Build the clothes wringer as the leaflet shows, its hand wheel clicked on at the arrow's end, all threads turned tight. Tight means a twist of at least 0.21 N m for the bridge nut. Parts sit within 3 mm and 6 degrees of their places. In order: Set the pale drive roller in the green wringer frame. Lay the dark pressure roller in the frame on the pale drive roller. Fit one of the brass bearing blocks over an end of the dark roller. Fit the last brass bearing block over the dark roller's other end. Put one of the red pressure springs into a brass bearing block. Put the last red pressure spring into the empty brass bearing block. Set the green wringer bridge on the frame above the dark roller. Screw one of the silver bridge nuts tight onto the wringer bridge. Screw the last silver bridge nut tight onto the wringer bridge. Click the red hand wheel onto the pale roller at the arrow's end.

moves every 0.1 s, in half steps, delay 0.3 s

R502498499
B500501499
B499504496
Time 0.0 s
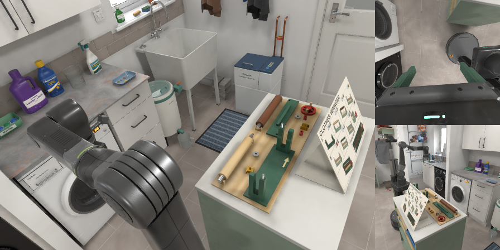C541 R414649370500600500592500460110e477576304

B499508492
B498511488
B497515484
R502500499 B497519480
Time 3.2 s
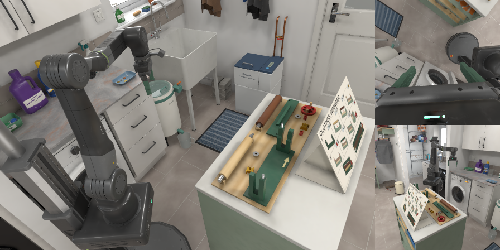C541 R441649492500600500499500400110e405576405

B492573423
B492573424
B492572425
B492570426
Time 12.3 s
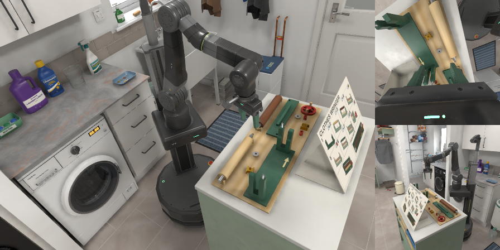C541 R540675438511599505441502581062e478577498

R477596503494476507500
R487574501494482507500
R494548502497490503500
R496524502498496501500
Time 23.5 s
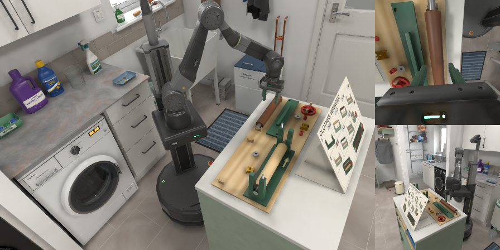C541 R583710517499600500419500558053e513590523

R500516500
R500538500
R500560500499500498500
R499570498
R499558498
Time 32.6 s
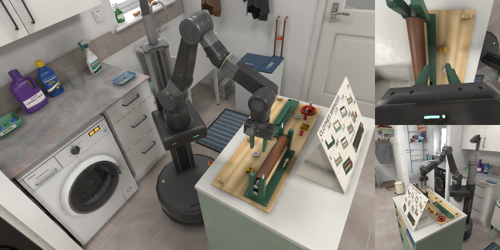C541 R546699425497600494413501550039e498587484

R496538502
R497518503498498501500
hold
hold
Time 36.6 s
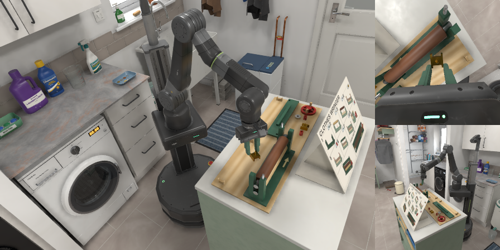C541 R541691415505599489407500463028e491584484

R489480442500464500500
R489484446499464498500
R490492454499466498500
R492498471498474501500
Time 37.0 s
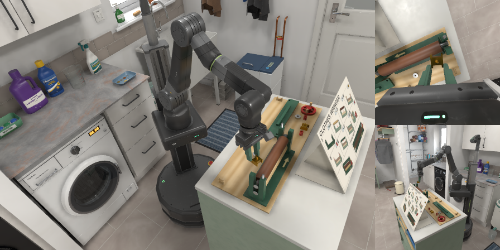C541 R539686404507599490419500441028e491586478

R497506486498484501500
R498504496
R498500501499498498500
hold
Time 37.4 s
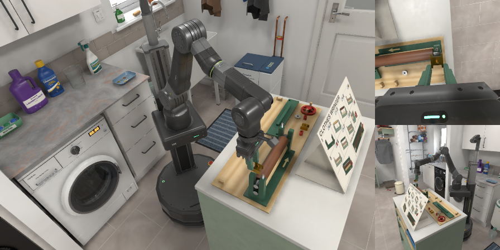C541 R537684392510599493439500421028e491589471

R498498501500500500500
hold
R499500503
R499514503
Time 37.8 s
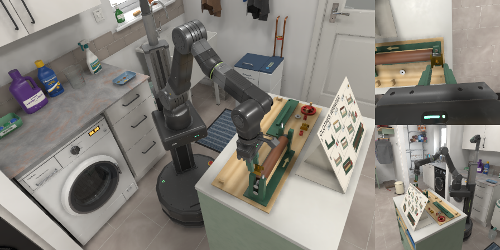C541 R537685391510599493442500419028e491589471

R501528502501500502500
R500530500
R499528503
R497524503
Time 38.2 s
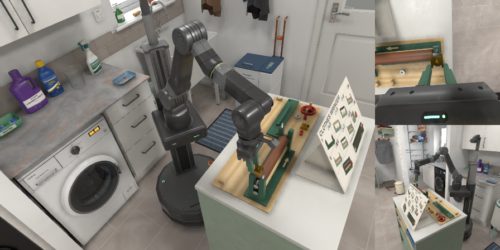C541 R537685391510599493442500419028e492590470

R497524503
R498532501
R498540501
R498536501
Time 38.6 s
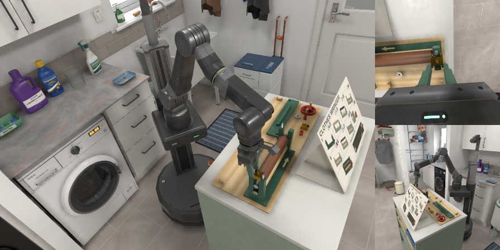C541 R537693391509599493442500419028e494592468

R498524501
R499512503
hold
hold
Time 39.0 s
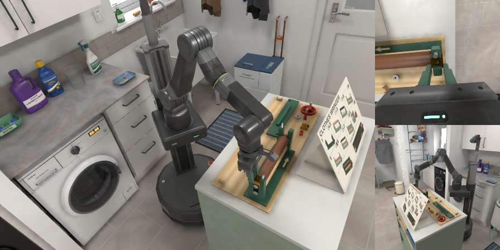C541 R537701391509599493442500419028e496594466

R498496501
hold
hold
R498498501500500500517
hold
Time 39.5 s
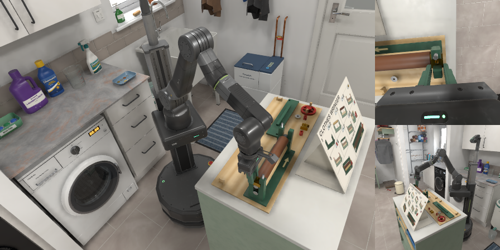C541 R537703391509599493442500419028e497595465

hold
hold
hold
hold
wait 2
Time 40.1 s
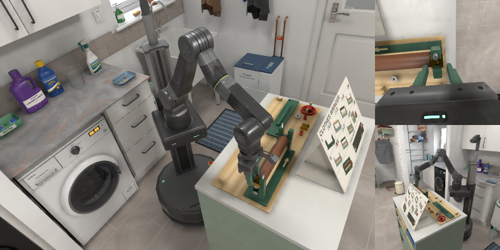C541 R537703391509599493442500419045e497595465

R499478503
R499452503
R504426509
R515414522
R536424546503500501500
R555446566503500503500
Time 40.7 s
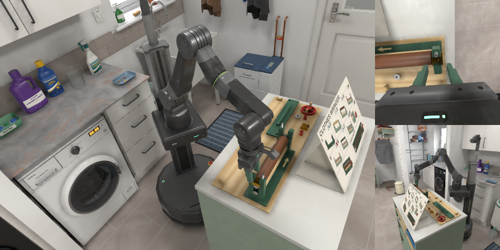C541 R538696391509599493442500419045e495593467

R566470577
R570486581501500502500
R568500582
R568506582503500501500
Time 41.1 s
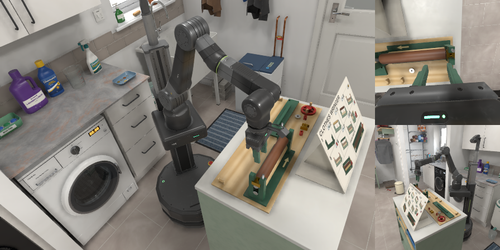C541 R545682400508600494442500419045e494588476

R569510584
R571512583503500501500
R568512582
R568512582501500502500
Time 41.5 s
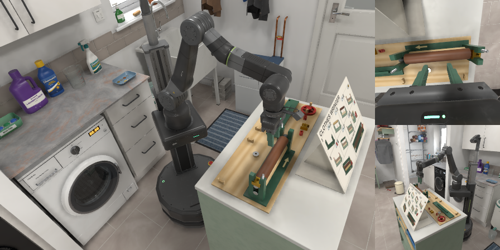C541 R561681418506600495442500419045e499588484

R568512582
R570512581503498501500
R568512582
R568514580503500501500
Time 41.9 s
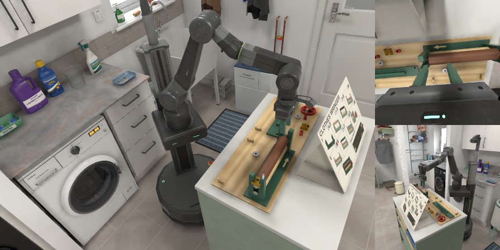C541 R577685436505600496441499419045e507589490

R568516580
R568520580
R565528579503500501500
R564538575
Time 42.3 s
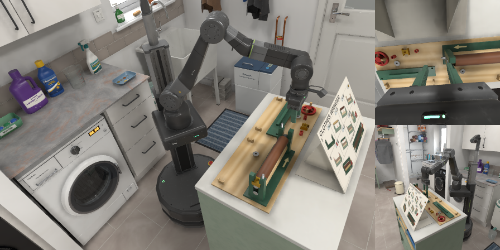C541 R595688456503600497442499419045e516594496

R559552571503500501500
R552564563
R540578549503500501500
R527584534
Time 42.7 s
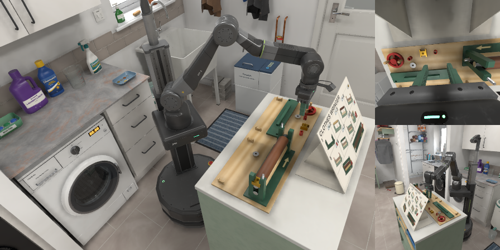C541 R609694471502600498442500419045e527601503

R514570518
R503546507
R499520503
R498504501500500500500
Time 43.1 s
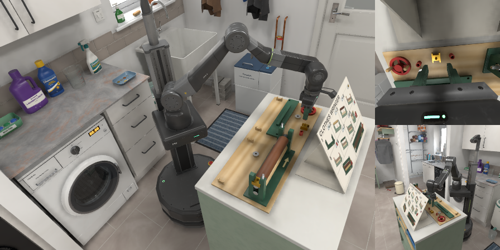C541 R618711482500600500442500419045e538612507

hold
hold
hold
hold
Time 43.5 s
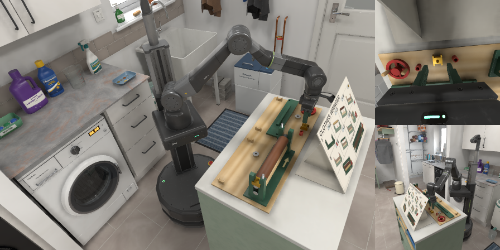C541 R619718483500600500442500419045e541615507

R497498499
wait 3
R498512501
R498526501
R498538501
R498544501
R498538501
R498524501
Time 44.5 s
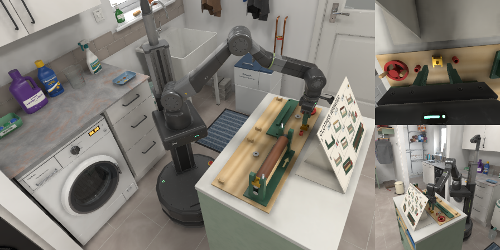C541 R619721483500600500442500419045e542616507

R498510501
hold
hold
R496498502500498500460
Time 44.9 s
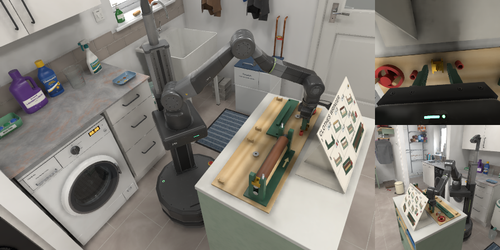C541 R619729483500600500442500419045e544620507

R498498501500498500460
R498500501500500500460
hold
hold
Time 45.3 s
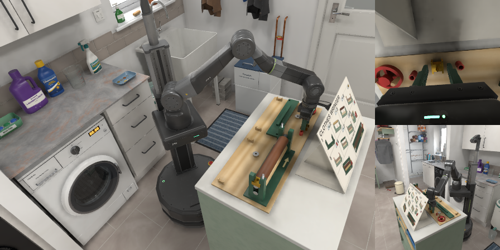C541 R619730483500600500442500418045e545620507

R497498499500500500471
hold
hold
hold
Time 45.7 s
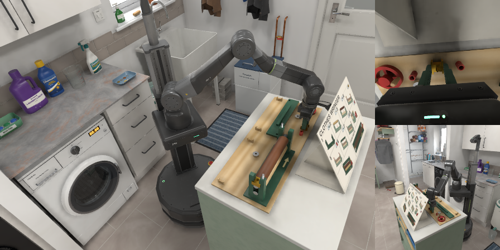C541 R619730483500600500442500418028e545620507

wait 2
R498478501
R496454500
R491426495
R487406488
R476400478
R463404468
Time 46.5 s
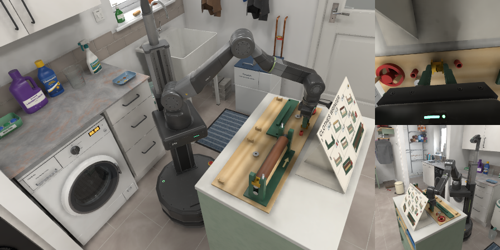C541 R619725483500600500442500418028e543618507

R453414454
R446424449
R440434443
R434442439
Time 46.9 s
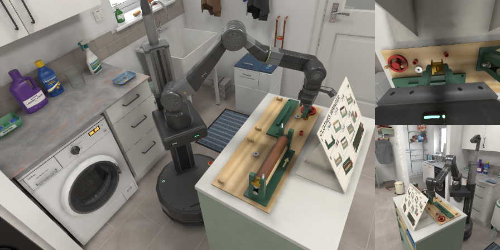C541 R615707479500600500442500418028e534607505

R429450434
R429456432
R429466434
R434476439
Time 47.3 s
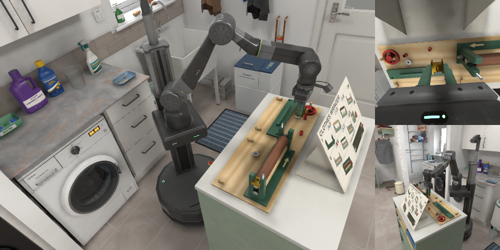C541 R601690466500600500442500418028e522597500

R451496455
R472514475
R488512492
hold
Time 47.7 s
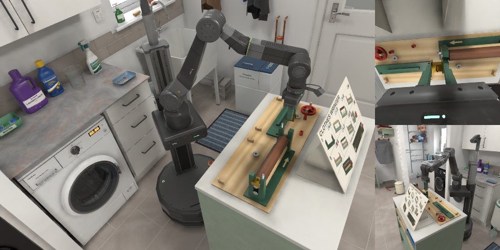C541 R586683451500600500442500418028e511591495

R496496502
hold
R498500501
R498514501
